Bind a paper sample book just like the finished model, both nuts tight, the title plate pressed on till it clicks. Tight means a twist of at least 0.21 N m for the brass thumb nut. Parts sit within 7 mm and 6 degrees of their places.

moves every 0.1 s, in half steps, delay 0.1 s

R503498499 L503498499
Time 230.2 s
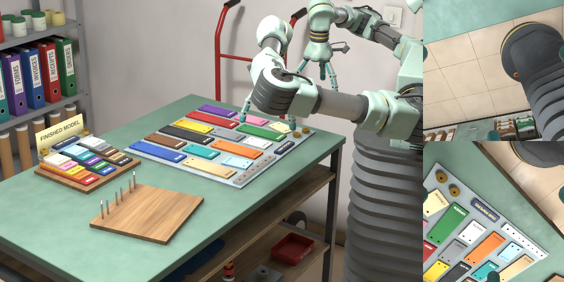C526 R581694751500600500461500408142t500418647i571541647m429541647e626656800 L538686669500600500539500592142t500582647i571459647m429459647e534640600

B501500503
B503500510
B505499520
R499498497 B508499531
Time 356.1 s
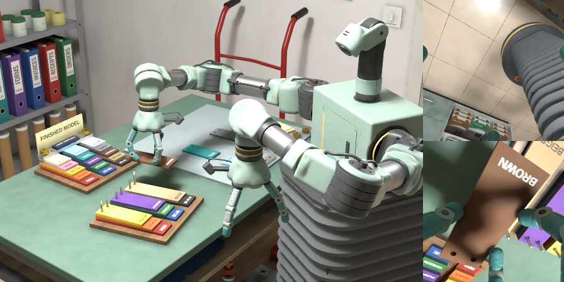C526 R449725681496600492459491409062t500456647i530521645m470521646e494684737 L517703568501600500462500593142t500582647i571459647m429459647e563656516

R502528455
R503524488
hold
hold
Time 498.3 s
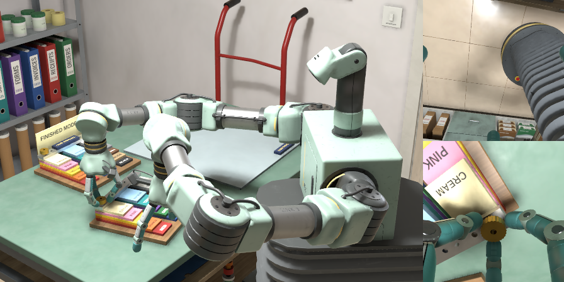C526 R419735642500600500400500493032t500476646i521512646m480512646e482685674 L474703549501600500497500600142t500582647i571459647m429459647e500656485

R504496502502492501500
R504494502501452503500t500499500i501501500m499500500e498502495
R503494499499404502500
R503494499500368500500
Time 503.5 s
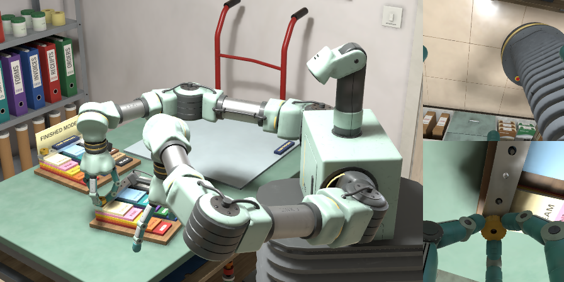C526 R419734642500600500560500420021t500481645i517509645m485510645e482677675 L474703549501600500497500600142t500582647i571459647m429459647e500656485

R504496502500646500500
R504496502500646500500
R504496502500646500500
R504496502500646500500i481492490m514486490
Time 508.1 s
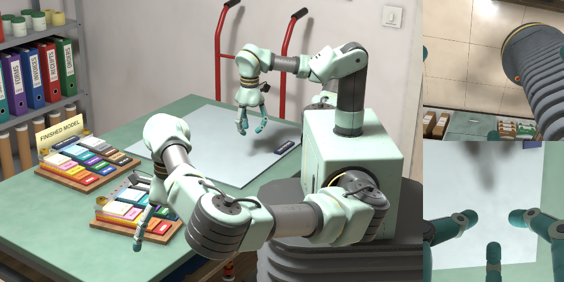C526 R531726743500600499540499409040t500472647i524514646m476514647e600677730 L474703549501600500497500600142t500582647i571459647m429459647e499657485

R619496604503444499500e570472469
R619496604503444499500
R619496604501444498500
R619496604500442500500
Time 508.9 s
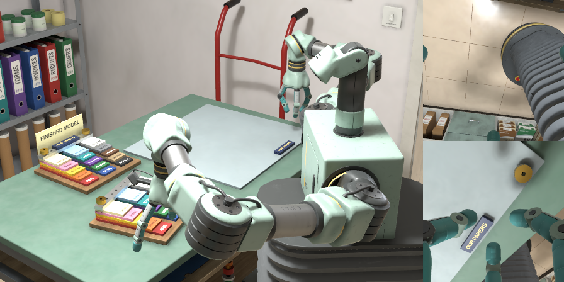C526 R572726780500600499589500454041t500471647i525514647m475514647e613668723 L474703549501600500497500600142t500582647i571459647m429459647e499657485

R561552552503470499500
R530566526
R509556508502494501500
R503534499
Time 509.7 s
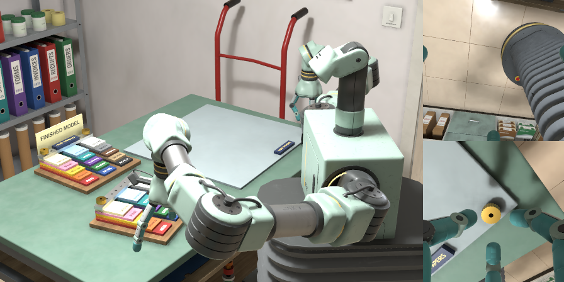C526 R580738787500600500594500467041t500471647i525514647m475514647e612674724 L474703549501600500497500600142t500582647i571459647m429459647e499657485

R499508497
R499530493
R499546491
R500550494
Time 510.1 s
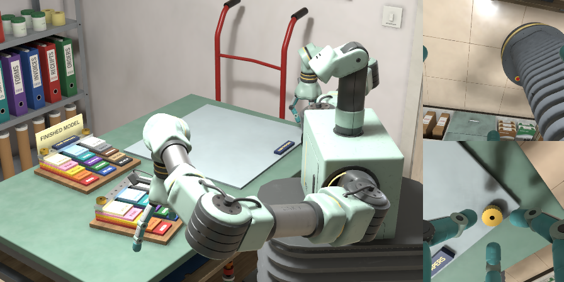C526 R579743786500600500594500467041t500471647i525514647m475514647e612676724 L474703549501600500497500600142t500582647i571459647m429459647e499657485

R502538496e499528502
R501524498e497520503
R501510498e497512503
Re497504501
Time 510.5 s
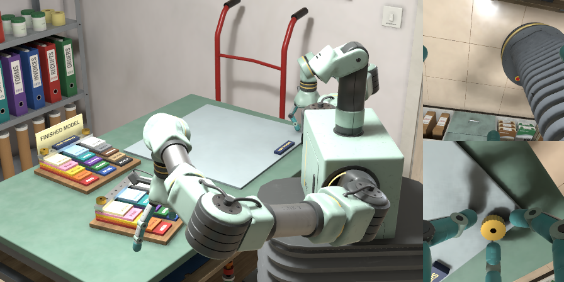C526 R579749786500600500594500466041t500471647i525514647m475514647e612680724 L474703549501600500497500600142t500582647i571459647m429459647e499656485

hold
hold
Rt500509500i493496500m508495500
Rt500502500i498499500m503498499
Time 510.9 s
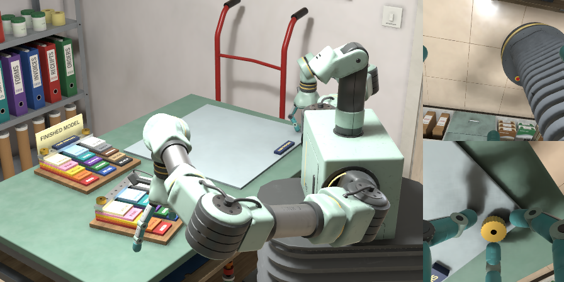C526 R579749786500600500594500467038t500474647i523514647m477513647e612680724 L474703549501600500497500600142t500582647i571459647m429459647e499657485

Rt500505498i493496498m508496497
Rt500506500i496497500m505497500
Rt500504500m503498500
Rt500503501i497499501m500500501
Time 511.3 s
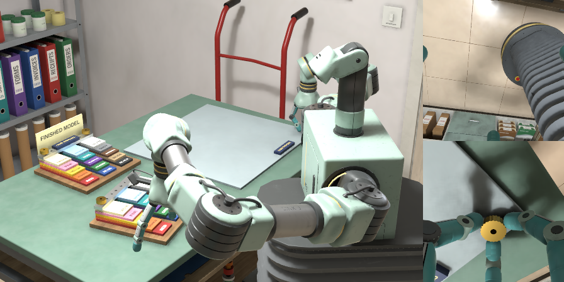C526 R579749786500600500594500466025t500479647i518510647m483510647e612680724 L474703549501600500497500600142t500582647i571459647m429459647e499657485

Rt500501499i497499499m502499499
Rt500505498i493497497m507496497
hold
Ri495497497
Ri495496497
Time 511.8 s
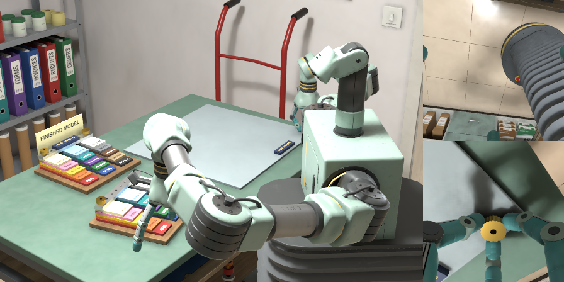C526 R579749786500600500594500466023t500480646i517510646m483510646e612680724 L474703549501600500497500600142t500582647i571459647m429459647e499657485

hold
Rt500505498
Ri494497497
Rm507496497
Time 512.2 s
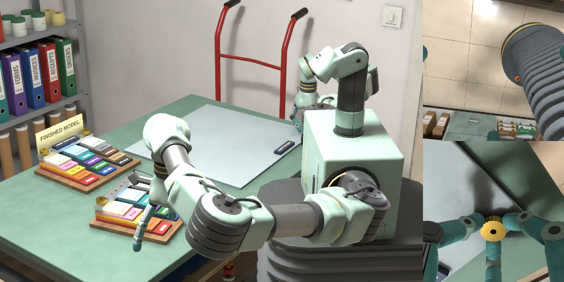C526 R579749786500600500594500466023t500480646i517510646m483509646e612680724 L474703549501600500497500600142t500582647i571459647m429459647e499657485

hold
Ri494496497
hold
R502498496t500506497i493496497m507496496
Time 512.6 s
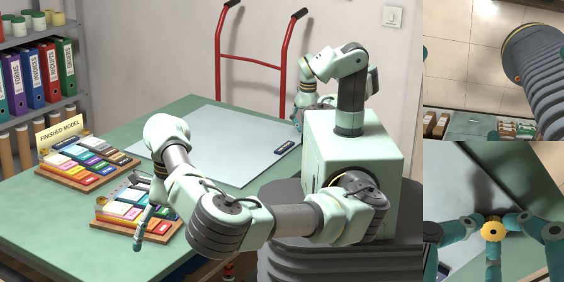C526 R579749786500600500594500466023t500480646i517510646m484509646e612680724 L474703549501600500497500600142t500582647i571459647m429459647e499657485

hold
hold
R502496496m507495497
Rm508495497
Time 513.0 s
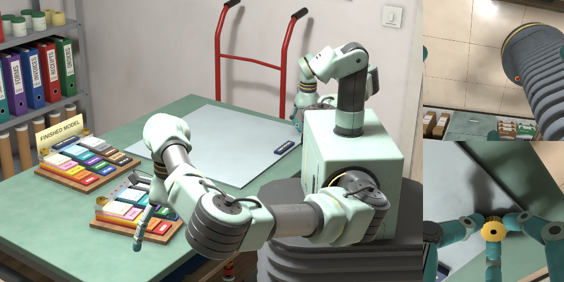C526 R579749786500600500594500466023t500481646i517510646m484509646e612680724 L474703549501600500497500600142t500582647i571459647m429459647e499657485

Ri492495497
Rm508495496
R501490498
R501482498i493496497m507496497
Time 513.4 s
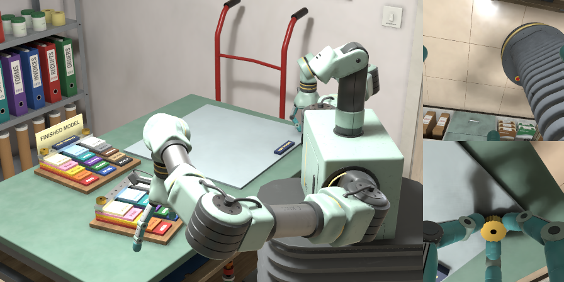C526 R579749786500600500594500466023t500480646i517510646m484509646e612680724 L474703549501600500497500600142t500582647i571459647m429459647e499657485

R501460498
R503438499t500505498m506496497
R503418497
R498410495500498500500e497456497
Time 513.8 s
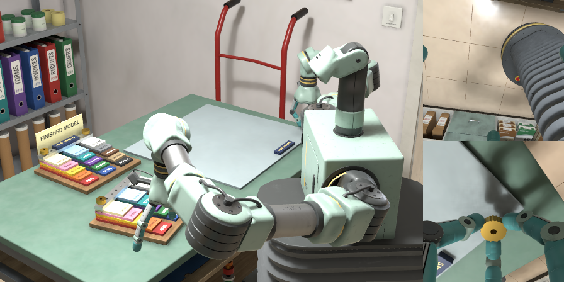C526 R579740786500600500594500466023t500480646i517510646m484509646e612674724 L474703549501600500497500600142t500582647i571459647m429459647e499657485

R478412480500488500500i494497497
R453422463500474500500
R419448440500456500500
R393474420500442500500
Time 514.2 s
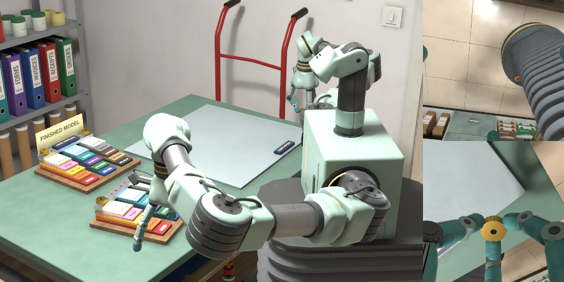C526 R572727781500600500598500479023t500480646i517510646m484509646e612667722 L474703549501600500497500600142t500582647i571459647m429459647e499657485

R376492408500432500500e477498512
R371498404500430500500
R371496404499430502500
R373498405497432501500
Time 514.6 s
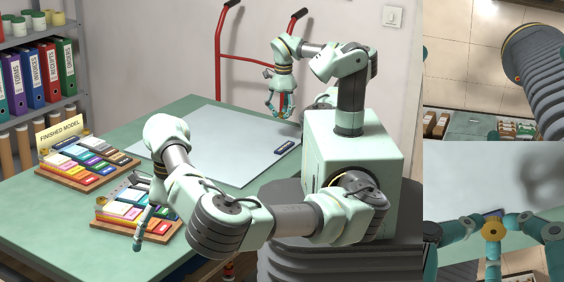C526 R550726765500600501598500520023t500480646i517510646m484509646e608666725 L474703549501600500497500600142t500582647i571459647m429459647e499657485

R373496405497432501500e428504531
R373496405500432500500e419512533
R371496404500430500500e405518534
R371496404500430500500e393520533
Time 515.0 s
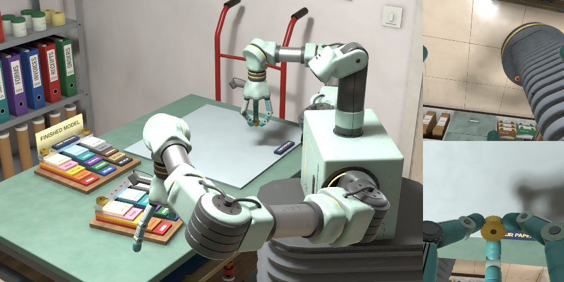C526 R527726749500600501581499558023t500480646i517510646m484509646e595667730 L474703549501600500497500600142t500582647i571459647m429459647e499657485

R373498405499430502500e384526529
R374498403499432502500e377536524
R373498405499432502500
R371496404500432500500
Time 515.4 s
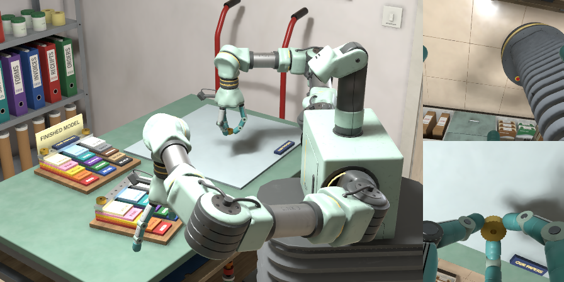C526 R504726732500600500550500587023t500480646i517510646m484509646e574672735 L474703549501600500497500600142t500582647i571459647m429459647e499656485

R373498405500432500500
R374498403500432500500
R374498403499430502500
R372496402499430502500e341544455
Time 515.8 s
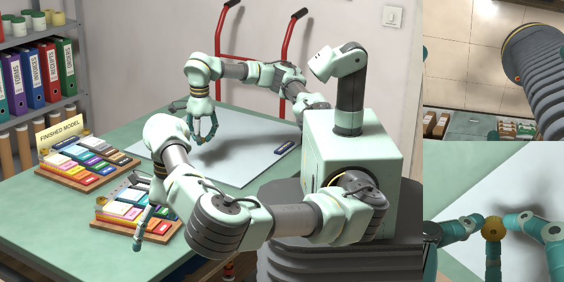C526 R481726716500600500510500599023t500480646i517510646m484509646e547685733 L474703549501600500497500600142t500582647i571459647m429459647e499656485

R371496404500430500500e351510446
R373494405500432500500e357484437
R373494405502430501500e367470431
R375496406499432502500
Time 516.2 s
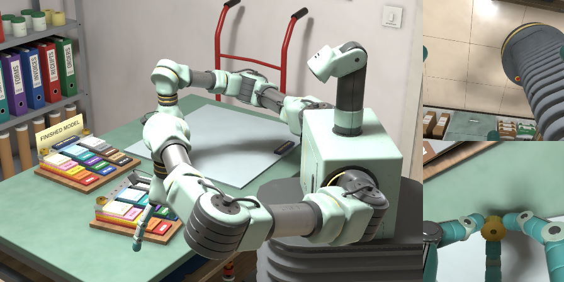C526 R458726699501600500469501595023t500480646i517510646m484509646e522685723 L474703549501600500497500600142t500582647i571459647m429459647e499656485

R380498410501434503500
R393502420499442502500e396478413 Le497500503
R428516444501460503500
R464528472499480502500
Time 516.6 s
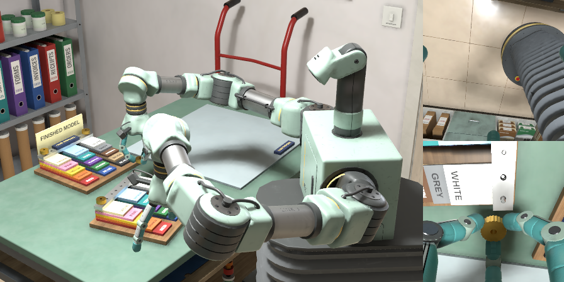C526 R438727685501600500437500578023t500480646i517510646m484509646e504681709 L474703549501600500497500600142t500582647i571459647m429459647e499656485

R493526491499494502500
hold
hold
hold
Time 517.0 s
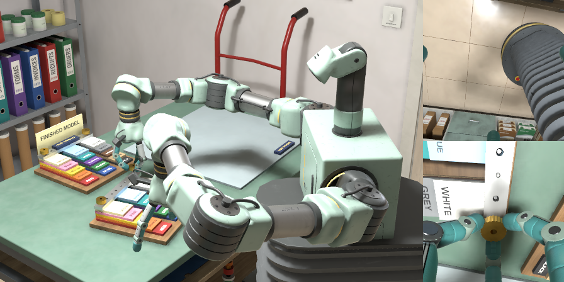C526 R437731684500600500435500576023t500480646i517510646m484509646e503683708 L474703549500600500497500600142t500582647i571459647m429459647e499656485

Rt500504499i494496497
hold
R502496501
hold
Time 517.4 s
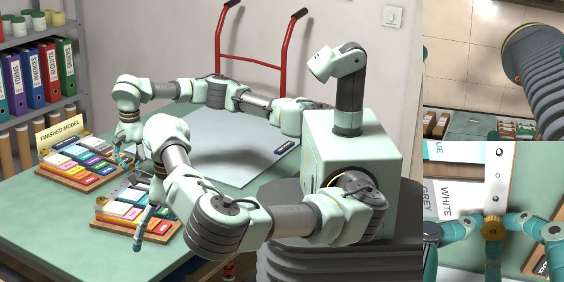C526 R437731684500600500435500576023t500480646i517509646m484509646e503683708 L474703549501600500497500600142t500582647i571459647m429459647e499656485

R502498501
R503502499
R503504499
R503504499
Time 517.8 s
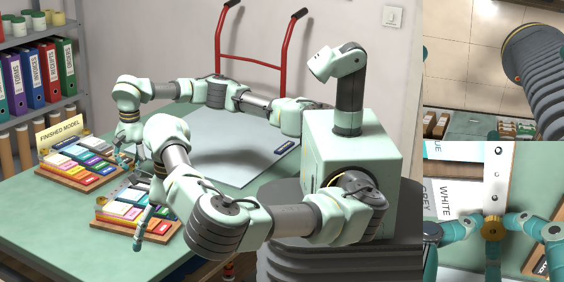C526 R437732685500600500435500576023t500480647i517509646m484509646e503683708 L474703549501600500497500600142t500582647i571459647m429459647e499656485

hold
hold
hold
hold
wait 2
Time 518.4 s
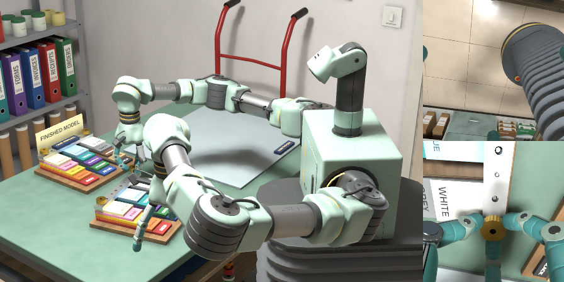C526 R437732685500600500435500576023t500480647i517509646m484509646e503683708 L474703549501600500497500600142t500582647i571459647m429459647e499656485

R503500497t500507497i493496496m507496496
R503504497t500508497i491495496m509495496
R503506497
R503506499500506500500
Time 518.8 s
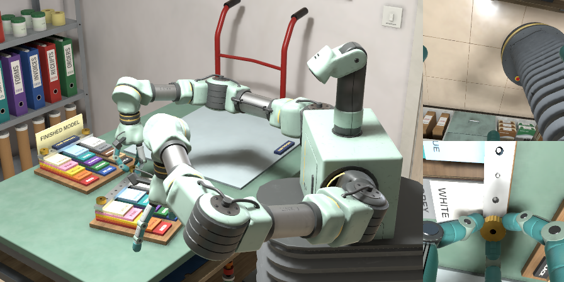C526 R437733685500600500435500576023t500480646i517509646m484509646e503684708 L474703549501600500497500600142t500582647i571459647m429459647e499656485

R503502499502546501500i491494496
R503498499502590501500t500507497m509494495
R501498498502624501500
R501498498500636500500
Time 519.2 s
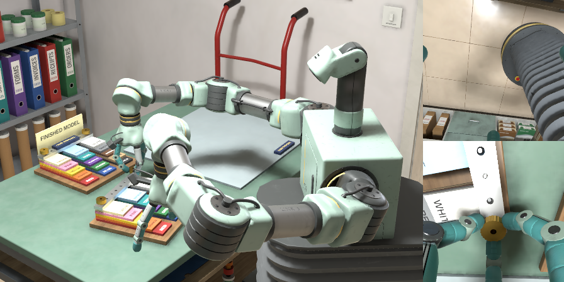C526 R437734685500600500472500596022t500480646i517509646m484509646e503686708 L474703549501600500497500600142t500582647i571459647m429459647e499656485

R501498498500638500500
R501498498500638500500e496506494
R503498499500638500500
R503498499502638501500e497498497
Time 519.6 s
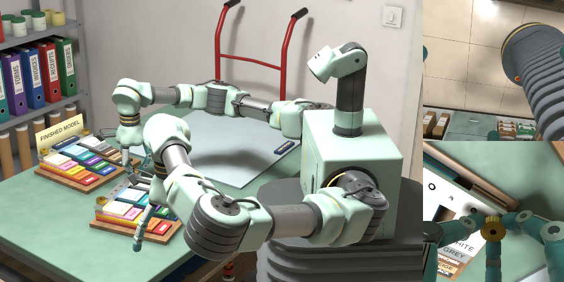C526 R437734685500600500552500586022t500480646i517509646m484509646e502687708 L474703549501600500497500600142t500582647i571459647m429459647e499657485

R503498499502638501500
R501498498502638501500e496502494
R501498498500638500500i491496496m509493496e496504494
R500498500500638500500e497492497
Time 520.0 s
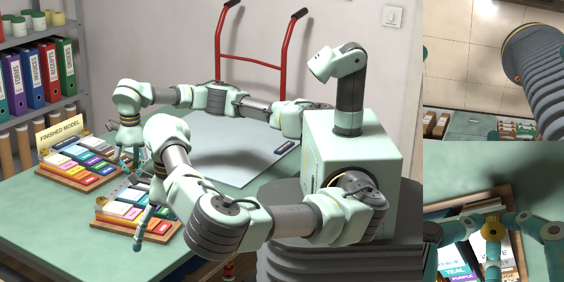C526 R437734685500600500598500519022t500481646i517509646m484509646e502688708 L474703549501600500497500600142t500582647i571459647m429459647e499656485

R502498501500638500500
R503498499500638500500e495498496
R503498499500638500500
R503498499500638500500e494504493
